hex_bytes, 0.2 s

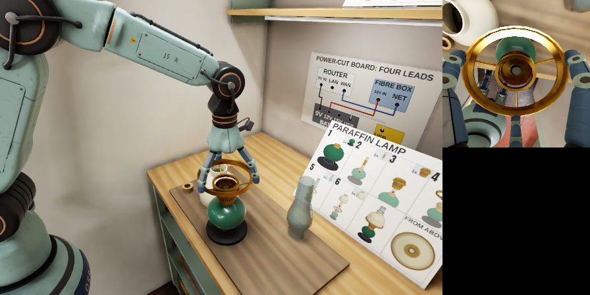R 3 391 530, 0 100 0, 23 0 -97, 142, tips 0 -83 145, 71 40 147, -72 40 146. Camera 613, -1 50 87, 100 2 0

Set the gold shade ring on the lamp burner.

8027FF8258008008000ED800800800800800800800800800
